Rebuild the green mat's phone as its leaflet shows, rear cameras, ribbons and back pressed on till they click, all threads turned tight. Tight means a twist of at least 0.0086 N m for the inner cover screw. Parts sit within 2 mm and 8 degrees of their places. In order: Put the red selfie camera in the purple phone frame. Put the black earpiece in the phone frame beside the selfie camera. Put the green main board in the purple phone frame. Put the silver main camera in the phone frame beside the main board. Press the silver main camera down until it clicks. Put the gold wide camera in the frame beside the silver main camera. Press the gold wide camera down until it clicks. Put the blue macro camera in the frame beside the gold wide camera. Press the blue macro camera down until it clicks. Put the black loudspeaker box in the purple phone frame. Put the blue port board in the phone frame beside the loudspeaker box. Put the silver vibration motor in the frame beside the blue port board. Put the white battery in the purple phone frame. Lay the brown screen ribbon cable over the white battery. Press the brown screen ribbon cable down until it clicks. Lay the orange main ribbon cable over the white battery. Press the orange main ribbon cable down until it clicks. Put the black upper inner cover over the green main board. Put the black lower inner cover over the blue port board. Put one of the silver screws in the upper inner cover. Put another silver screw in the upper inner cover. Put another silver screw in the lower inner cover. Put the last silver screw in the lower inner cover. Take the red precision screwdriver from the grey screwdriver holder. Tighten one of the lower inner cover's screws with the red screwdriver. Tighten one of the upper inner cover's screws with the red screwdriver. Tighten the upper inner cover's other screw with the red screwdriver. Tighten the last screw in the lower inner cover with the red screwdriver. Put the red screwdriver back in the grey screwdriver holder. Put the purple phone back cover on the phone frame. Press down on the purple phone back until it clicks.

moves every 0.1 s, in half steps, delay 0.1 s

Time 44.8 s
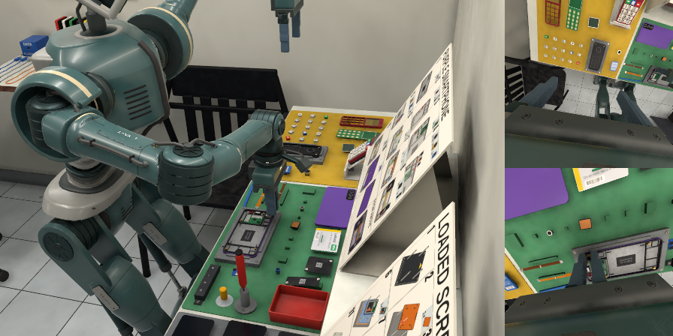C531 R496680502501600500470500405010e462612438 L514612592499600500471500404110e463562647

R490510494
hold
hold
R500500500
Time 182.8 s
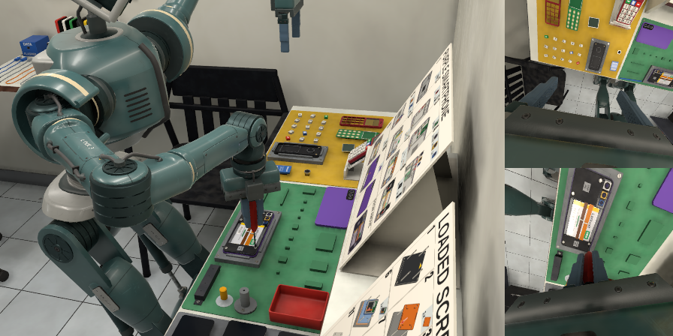C531 R486668476500600500599500514014e442606416 L514612592499600500471500404110e462563646

R500502500500568500500
hold
R500502500500504500500
hold
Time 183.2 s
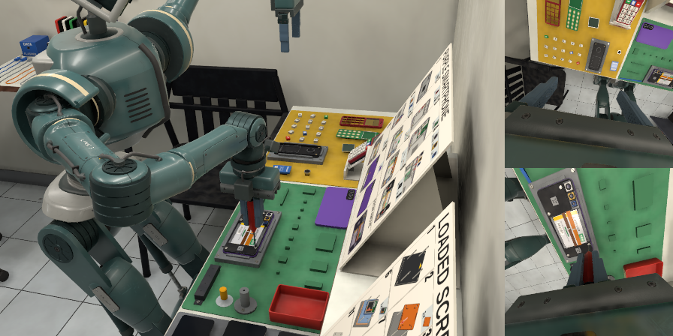C531 R486668476500600500594500465014e442605416 L514612592499600500471500404110e462563646

hold
hold
R500496500
R500492500500492500500
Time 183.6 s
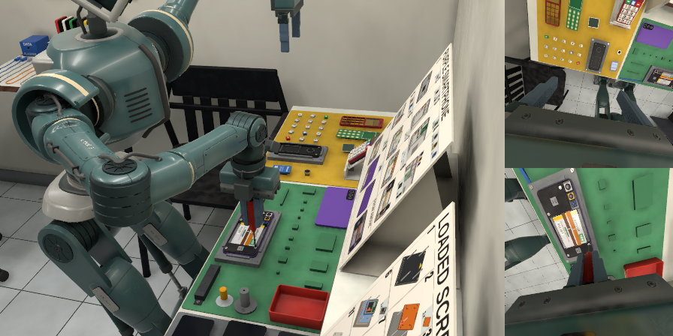C531 R486668476500600500593500464014e442605416 L514612592499600500471500404110e462563646

R502492499500452500500
R500496500500410500500
R500500500500390500500
R500500500500388500500
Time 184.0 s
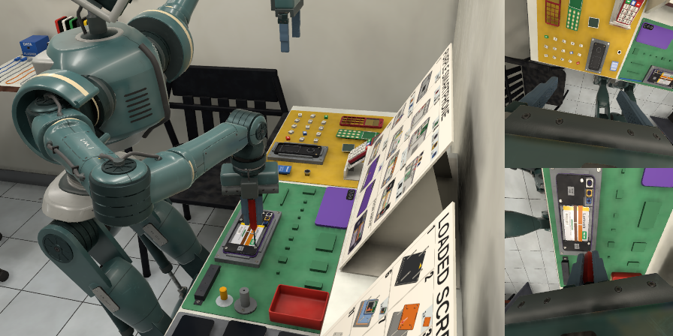C531 R486667476500600500600500507014e442605416 L514612592499600500471500404110e462563646

R500500500500386500500e501496502
R500500500502386499500
R500500500502386499500
R500500500500386500500
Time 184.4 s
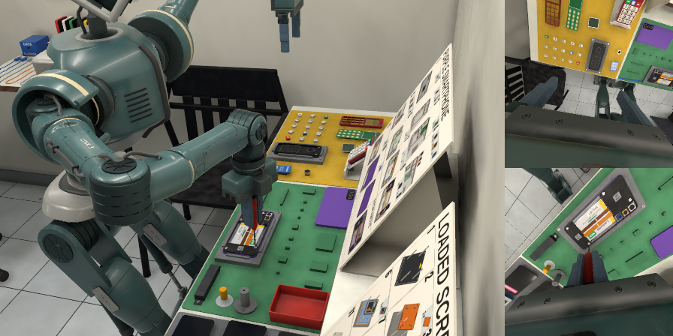C531 R486667476500600501562500579014e442605416 L514612592499600500471500404110e462563646

R500500500500388500500e500494500
R500500500500386500500
R500500500502386499500
R500500500502386499500
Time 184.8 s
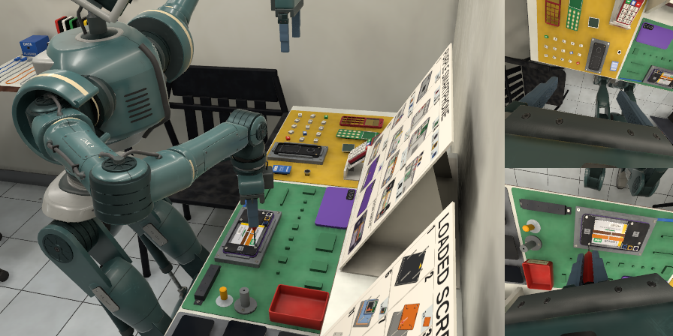C531 R486667476499600500483500599014e442604416 L514612592499600500471500404110e462563646

R500500500502386499500
R500500500500388500500e500494500
R500500500500386500500
R502498499500386500500
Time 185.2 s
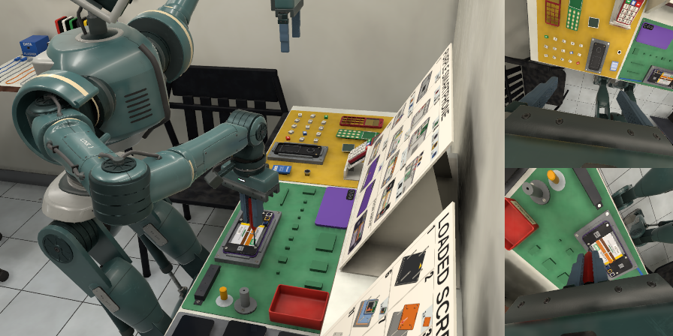C531 R486667476499600500415499553014e442605416 L514612592499600500471500404110e462563646

R500500500500386500500
R500500500502386499500e501498502
R500500500502386499500
R500500500500386500500
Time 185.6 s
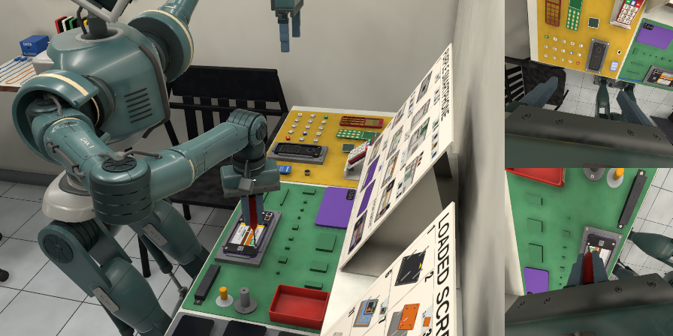C531 R486667476500600501404500473014e442604416 L514612592499600500471500404110e462563646

R500500500500386500500
R500498500500386500500e500494500
R500500500500388500500
R500502500500394500500
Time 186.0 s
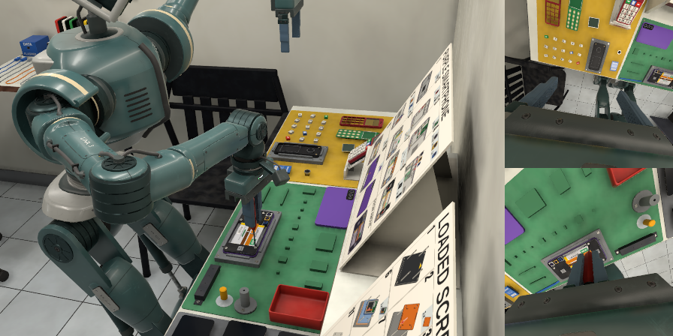C531 R486667476500600500455500411014e442604416 L514612592499600500471500404110e462563646

R500506500500432500500
R500510500500482500500
R500508500500542500500
R500504500500588500500e501498502
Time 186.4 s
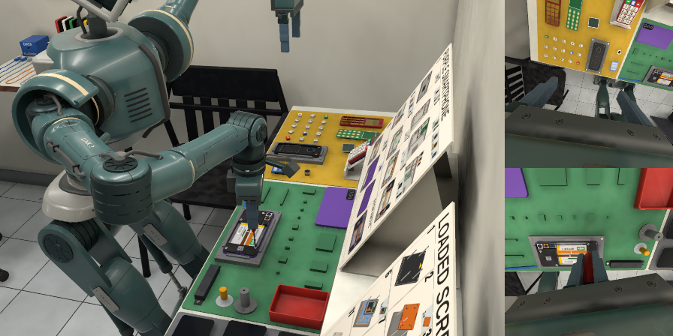C531 R486668476500600500489500401014e442605416 L514612592499600500471500404110e462563646

R500504500500610500500
R500504500500616500500
R500504500500618500500
R500504500500616500500
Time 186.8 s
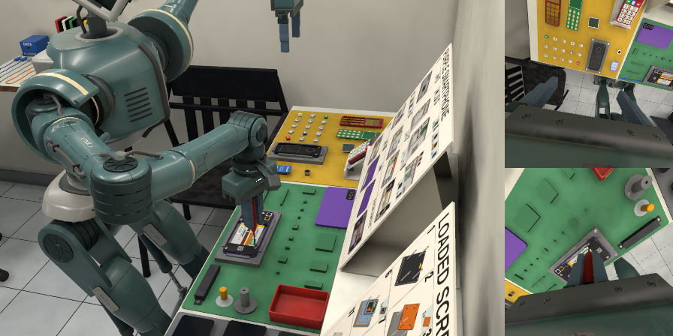C531 R486668476499600500422499438014e442605416 L514612592499600500471500404110e462563646

R500504500500614500500e498502497
R500504500500616500500
R500504500500616500500
R500504500500618500500e499502498
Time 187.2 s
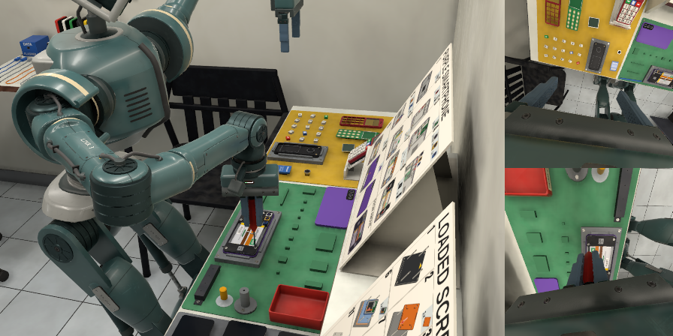C531 R486668476499600500401499516014e442605416 L514612592499600500471500404110e462563646

R500504500500616500500
R500504500498616501500
R500504500498616501500
R500504500498616501500e502498499
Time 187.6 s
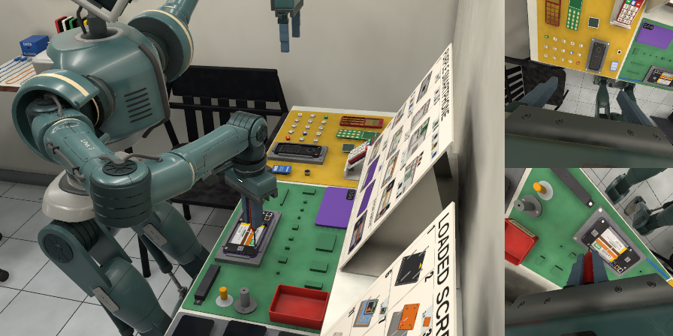C531 R486668476499600501446499584014e442606416 L514612592499600500471500404110e462563646

R500504500499616498500
R500504500497616499500
R500504500498616501500
R500502500500616500500
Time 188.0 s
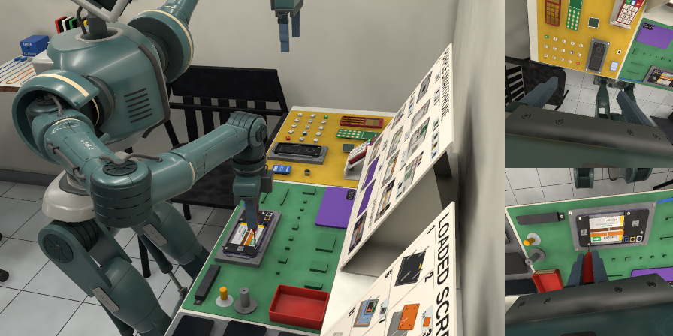C531 R486668476500600500526500596014e442606416 L514612592499600500471500404110e462563646

R500502500500616500500e500500500
R500502500500616500500
R500502500500616500500
R500502500500614500500
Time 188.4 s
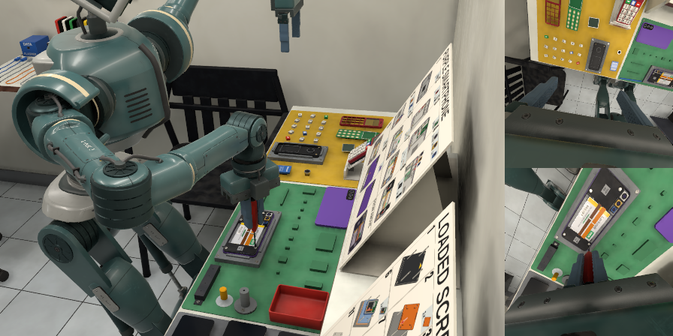C531 R486668476500600500590500544014e442606416 L514612592499600500471500404110e462563646

R500502500500614500500e500500500
R500502500501608502500
R500498500500568500500
R500492500500518500500
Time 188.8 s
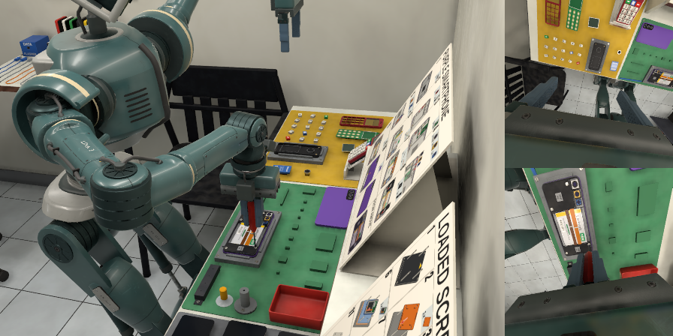C531 R486668476500600500595501469014e442607416 L514612592499600500471500404110e462563646

R500492500500458500500
R502496499500410500500
R500500500500390500500
R500500500500388500500e502490499
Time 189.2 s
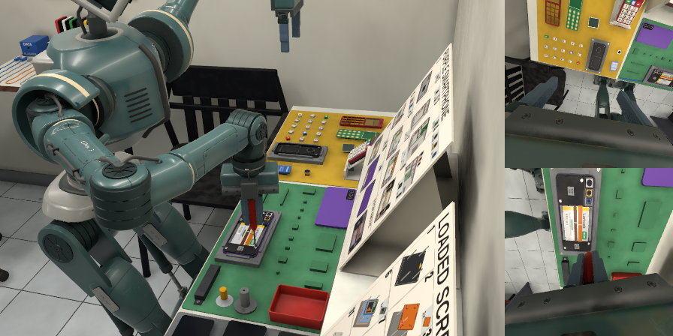C531 R486667476500600500600500507014e442607416 L514612592499600500471500404110e462563646

R500500500500388500500
R500498500502386499500
R500500500502386499500
R500500500502388499500
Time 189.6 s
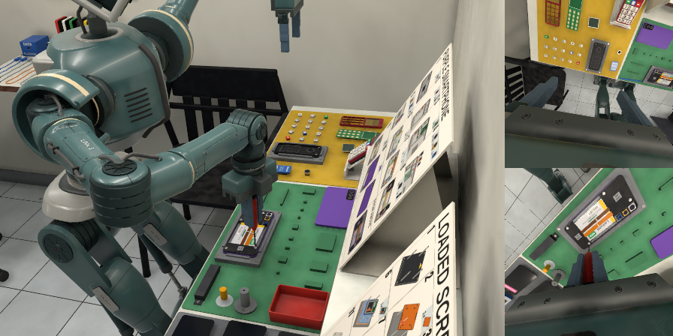C531 R486667476500600500562500579014e442606416 L514612592499600500471500404110e462563646

R500500500500386500500
R500500500500386500500e503496501
R500500500500386500500
R500500500502386499500
